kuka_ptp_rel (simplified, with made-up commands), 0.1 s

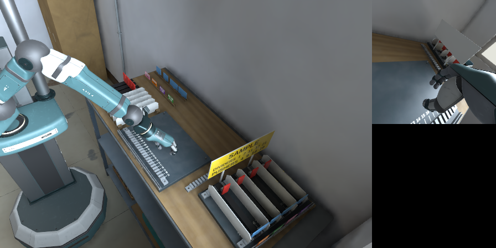R joints -47 37 94 11 16, 487 492 98, -9 15 -98, 83 56 1, 38, tips 15 20 124, 24 73 125, 7 73 125. Torso joints 589. Base. Camera 1043 112 948, -53 46 -72, 59 80 7

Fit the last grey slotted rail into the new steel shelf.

PTP_REL {A1 1.18, A2 2.91, A3 -5.01, A4 2.08, A5 1.59}
GRIP(38.2)
